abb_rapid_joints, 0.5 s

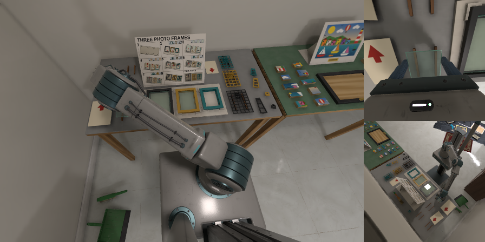R joints -57 68 -30 67 35 53 22, 544 429 58, 0 0 -100, 0 -100 0, 89. Torso joints 614. Base. Head -6 62. Camera -12 144 796, 47 -5 -88, -10 -99 0
MoveAbsJ [-57.0,68.1,-29.7,67.2,34.8,53.1,22.2], vmax, fine, tool0;
g_MoveTo 89.2;
Set_torso [613.9];
Set_base [0.0,0.0,0.0];
Set_head [-5.9,62.1];

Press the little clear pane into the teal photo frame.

MoveAbsJ [-50.8,57.2,-29.3,89.8,36.0,40.5,5.2], vmax, fine, tool0;
g_MoveTo 79.3;
Set_torso [615.7];
